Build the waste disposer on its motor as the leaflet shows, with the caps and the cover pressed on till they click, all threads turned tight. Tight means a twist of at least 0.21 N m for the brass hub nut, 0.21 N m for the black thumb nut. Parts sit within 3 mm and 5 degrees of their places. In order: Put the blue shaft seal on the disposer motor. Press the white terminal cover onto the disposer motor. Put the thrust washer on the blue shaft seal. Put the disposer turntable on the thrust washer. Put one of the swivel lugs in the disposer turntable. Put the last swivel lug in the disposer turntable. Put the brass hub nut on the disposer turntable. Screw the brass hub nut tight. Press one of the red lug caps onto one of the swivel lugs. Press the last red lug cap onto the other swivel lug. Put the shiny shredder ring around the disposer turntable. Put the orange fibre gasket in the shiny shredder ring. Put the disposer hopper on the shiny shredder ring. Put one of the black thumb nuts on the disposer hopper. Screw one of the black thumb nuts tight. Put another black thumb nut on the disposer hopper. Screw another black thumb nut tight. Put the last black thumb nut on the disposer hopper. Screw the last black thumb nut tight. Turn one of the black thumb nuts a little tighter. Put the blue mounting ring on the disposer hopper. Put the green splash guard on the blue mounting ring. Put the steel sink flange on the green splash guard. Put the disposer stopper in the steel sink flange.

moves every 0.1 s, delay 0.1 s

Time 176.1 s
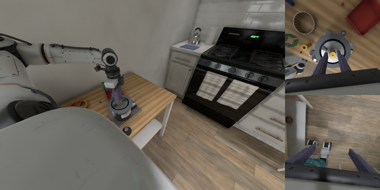C542 R582552237500600500571500429128e609496167 L468602354500600500507500600035e402521322 E545542

L500500500500490500500
hold
hold
L500500500500500500465
hold
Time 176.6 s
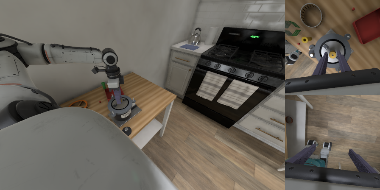C542 R582552237500600500571500429128e609496167 L468602354499600500489500599035e402521322 E545542

hold
hold
hold
hold
L500500499500504500500
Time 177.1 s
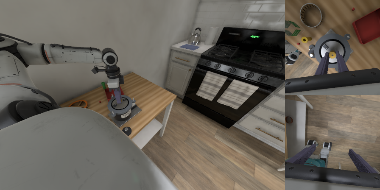C542 R582552237500600500571500429128e609496167 L468602355499600501489499599026e402521322 E545542

L500500499500520500500
L501500499499537500500
L501500499499545500500
L501500499500547500500e499505500
